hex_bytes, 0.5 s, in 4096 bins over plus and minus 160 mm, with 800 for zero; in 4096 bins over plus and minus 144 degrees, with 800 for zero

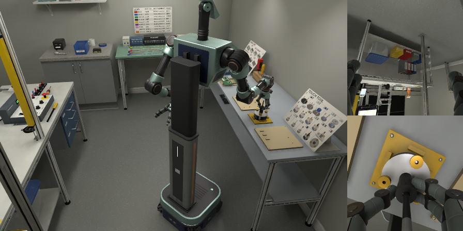R 688 1004 1685, 1 100 1, 57 0 -82, 19, tips 0 -19 145, 12 18 146, -12 18 146. L -102 1083 1635, -59 65 -48, 63 0 -78, 126, tips 0 75 145, 12 -74 147, -12 -74 147. Base. Camera 1964, 0 54 84, 100 1 0

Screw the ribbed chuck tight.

81080A8038017FDB16D6F80072B84D8008A78338008B283F800800800800800800000800800800800800800800800800800800800
